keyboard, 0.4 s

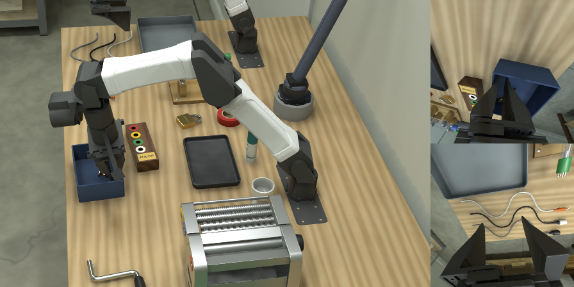R -195 992 1694, -3 100 2, 22 2 -97, 75. L -168 1072 1157, 12 97 19, -97 16 -17, 13. Camera 1110, 3 64 77, 100 -5 0

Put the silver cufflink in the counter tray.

L> d2 f4 s4 i1 l1
